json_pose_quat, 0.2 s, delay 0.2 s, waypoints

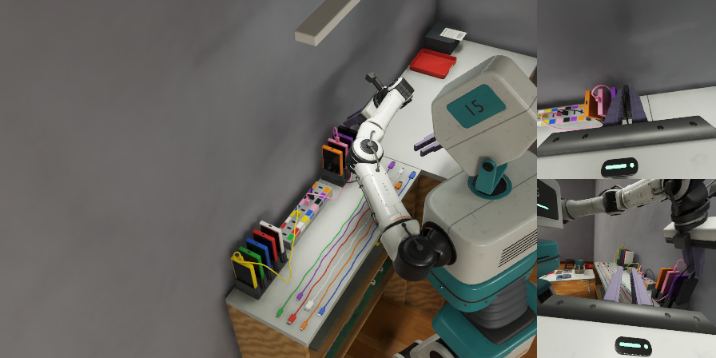R 428 -115 185, 1 100 0, 100 -1 0, 19. L 662 -15 191, 61 28 -74, 43 -90 1, 15. Base. Camera -572 874 1544, 63 -29 -72, -51 -85 -11
{"right": {"position": [0.428, -0.115, 0.185], "rotation": [0.496, -0.503, -0.499, -0.501], "gripper": 0.019}, "left": {"position": [0.662, -0.015, 0.191], "rotation": [0.073, -0.910, -0.206, -0.351], "gripper": 0.015}, "base": [0.000, 0.000, 0.000]}

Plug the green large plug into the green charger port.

{"right": {"position": [0.427, -0.116, 0.185], "rotation": [0.496, -0.504, -0.500, -0.501]}, "left": {"position": [0.591, -0.032, 0.245], "rotation": [0.073, -0.910, -0.207, -0.352], "gripper": 0.020}}
